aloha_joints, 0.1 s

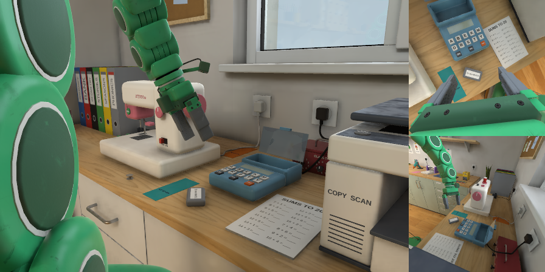R joints -94 10 5 26 139 -18 87, 165 563 168, 41 0 -91, 45 -87 20, 94. Camera 196 -132 335, -2 97 -24, 100 1 -2
[-1.649, 0.168, 0.084, 0.453, 2.423, -0.319, 1.517, 1.00]

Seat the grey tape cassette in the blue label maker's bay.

[-1.631, 0.185, 0.072, 0.454, 2.413, -0.304, 1.699, 1.00]
